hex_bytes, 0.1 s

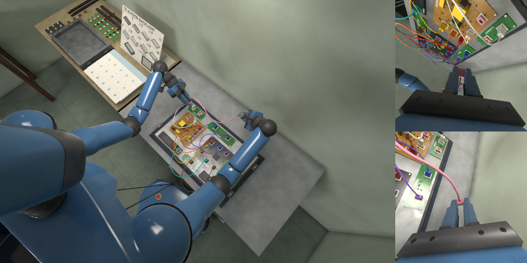R 192 955 492, -25 73 63, 29 -57 77, 17. L -102 941 580, 56 71 -43, 39 24 89, 17. Base. Camera 1155, -5 92 39, 100 6 0

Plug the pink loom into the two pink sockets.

9247EB8907FF83888DFFF8668177BC7B97FE8C6FFF800800800
